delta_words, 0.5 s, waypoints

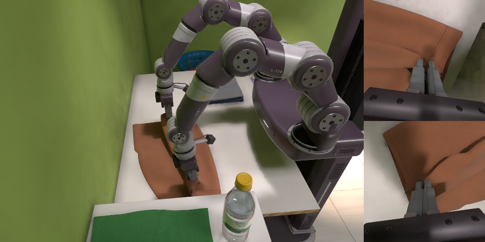R -92 671 842, 1 100 0, 8 0 -100, 4. L 2 691 524, 16 99 3, 19 0 -98, 8. Base. Camera 776, -3 65 76, 100 5 0

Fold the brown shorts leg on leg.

R left 34 down 31 near 2 tipaway 0 close 4 L left 25 down 21 near 2 ccw 1 close 2 B500500500
